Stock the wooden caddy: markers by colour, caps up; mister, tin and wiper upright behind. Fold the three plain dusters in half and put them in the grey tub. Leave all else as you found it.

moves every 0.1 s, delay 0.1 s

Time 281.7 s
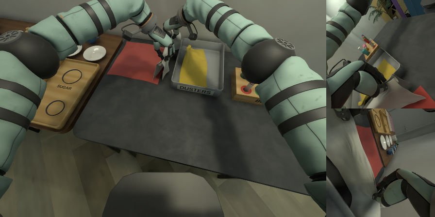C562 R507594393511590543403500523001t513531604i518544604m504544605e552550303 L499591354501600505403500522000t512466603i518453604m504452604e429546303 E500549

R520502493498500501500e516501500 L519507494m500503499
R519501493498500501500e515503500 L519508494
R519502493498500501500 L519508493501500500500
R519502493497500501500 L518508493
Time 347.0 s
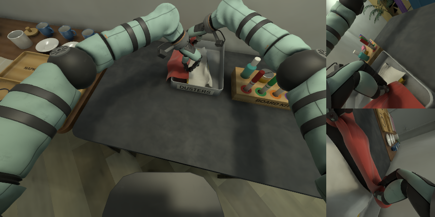C562 R531599390509591540403500523000t514537602i518547604m503549604e574554300 L524599348505600507403503523000t512472604i514459605m503462605e446554302 E500549

hold
hold
hold
R499498498
R498497498 L498497499
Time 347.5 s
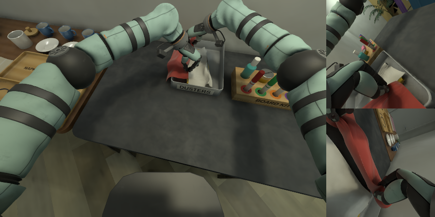C562 R531599389509591540403500523000t514537602i518547604m503549604e575554300 L524599348505600507403503523000t512472604i514459605m503462605e446554302 E500549

R495494498 L495496499
R492491498 L491494499
R489488499501500500500 L488492499501500499500
R486486499 L485491500
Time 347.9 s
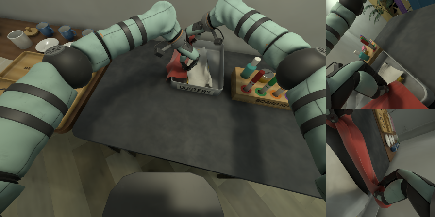C562 R528597390509591540403500523000t514537602i518547604m503549604e573553301 L521598348505600508403503523000t512472604i514459605m503462605e444554303 E500549

R483483499502500500500 L482489500501500499500e484495501
R480479498 L480488500502500499500e481494501
R479477497502500500500 L478487500502500498500
R480475495503500500500 L479487498502500498500
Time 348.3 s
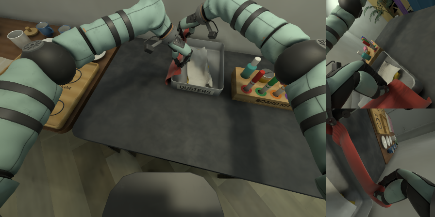C562 R521589390509590542403500523000t514537602i518547604m503549604e570550302 L514594349507599511403504523000t512472604i514459605m503462605e436551303 E500549

R482474493503500500500e496486501 L481487496503500498500
R483474491503500501500e498485501 L483488495504500497500
R483474490504500501500 L484488495504500497500
R484474490504500501500 L484488496504500498500
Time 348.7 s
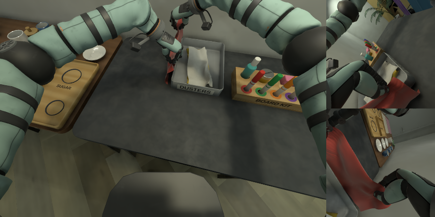C562 R513579388509588546403498523000t514537602i518547604m503549604e570543302 L506589348511598516403507523000t512472604i514459605m503462605e424550302 E500549

R484473490503500501500 L484488495504500498500
R483473490503500501500 L484489495503499497500
R484474490504500501500 L484489495504499497500
R485475487504500501500 L486491495504500498500
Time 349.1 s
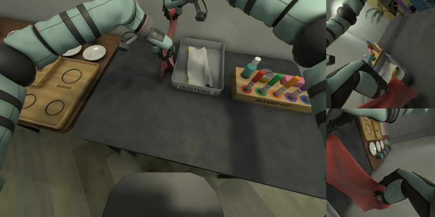C562 R506569384508586550403496523000t514537602i518547604m503549604e571537302 L500584347514597521403509522000t512472604i514459605m503462605e415550300 E500549

R487477483503500501500 L488494494503500498500
R488478480503500502500 L489495494503500497500
R489478479503500502500 L489496493504500497500
R489480480503500501500 L490497493504500498500
